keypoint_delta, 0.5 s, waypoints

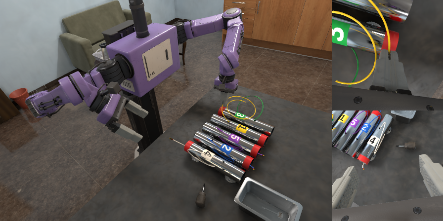R -139 428 441, 71 71 -7, -9 0 -100, 94. L 196 638 761, -4 100 -6, -81 0 58, 2. Base. Camera 737, -9 65 75, 99 13 0

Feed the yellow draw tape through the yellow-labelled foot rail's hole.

R500500499 L492515415524496544521497557
